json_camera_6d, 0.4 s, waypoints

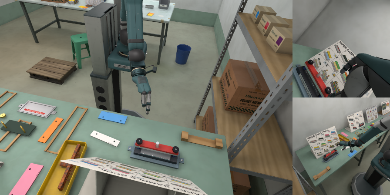R -4 44 745, 2 95 32, 21 31 -93, 40, tips 15 9 124, 15 84 125, 6 44 75. Base. Camera 740, 7 -73 -68
{"arm": {"position": [-0.004, 0.044, 0.745], "rotation": [0.979, -0.082, 0.189, 0.205, 0.314, -0.927], "gripper": 0.040, "thumb": [0.015, 0.009, 0.124], "index": [0.015, 0.084, 0.125], "middle": [0.006, 0.044, 0.075]}, "base": [0.000, 0.000, 0.000]}

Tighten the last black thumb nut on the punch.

{"done": true}
